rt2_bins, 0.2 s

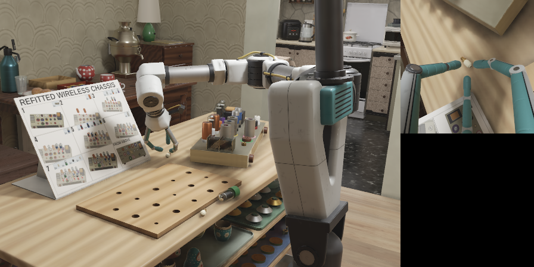R 668 -357 48, 22 -60 -77, -27 72 -64, 27, tips 0 -20 200, 17 10 200, -17 10 200. Base. Camera -258 897 548, 51 -81 -28, -84 -54 3

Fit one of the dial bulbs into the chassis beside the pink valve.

0 131 124 123 128 128 126 216 128 128 128 128 128 128 128 128 128 128 128 128
